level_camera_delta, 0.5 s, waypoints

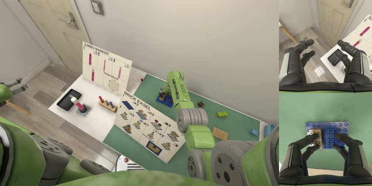R 204 834 451, -2 100 4, 87 3 -50, 40, tips 18 -27 146, 18 29 147, -18 29 147, -18 -26 144. L -618 514 340, -28 57 77, 94 0 34, 62, tips 18 39 147, 18 -39 147, -18 -39 147, -18 39 147. Base. Head 0 60. Camera 871, 0 86 50, 100 0 0

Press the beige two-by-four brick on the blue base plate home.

R500493501496502498507t501493502i500500500m500500500r500492505 L501501505500500501501t500500500i500500500m500500500r500500500 B500500500 E502500
